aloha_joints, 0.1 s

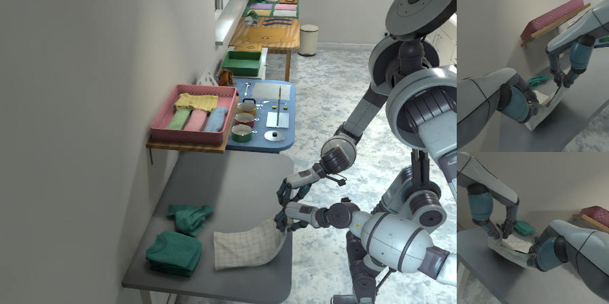R joints 27 23 -69 131 -25 -76 59, 416 135 886, 32 20 -93, 89 26 37, 0, tips 23 50 154, 31 66 156, 7 62 154. L joints -24 55 -1 139 10 -33 41, 410 253 887, 31 -19 -93, -90 25 -35, 0, tips 23 -51 151, 31 -69 154, 6 -69 153. Torso joints 537. Base. Camera 456 1285 1892, 13 -82 -56, -99 -15 -1
[-0.420, 0.953, -0.023, 2.426, 0.183, -0.573, 0.711, 0.00, 0.023, -0.051, 0.151, 0.031, -0.069, 0.154, 0.006, -0.069, 0.153, 0.473, 0.405, -1.198, 2.281, -0.430, -1.321, 1.024, 0.00, 0.023, 0.050, 0.154, 0.031, 0.066, 0.156, 0.007, 0.062, 0.154, 0.537, 0.000, 0.000, 0.000]

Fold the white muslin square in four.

[-0.323, 1.058, -0.054, 2.460, 0.300, -0.703, 0.762, 0.00, 0.025, -0.075, 0.140, 0.029, -0.049, 0.146, 0.007, -0.061, 0.150, 0.525, 0.370, -1.145, 2.310, -0.270, -1.435, 0.978, 0.00, 0.026, 0.084, 0.139, 0.028, 0.041, 0.145, 0.007, 0.052, 0.149, 0.537, 0.000, 0.000, 0.000]
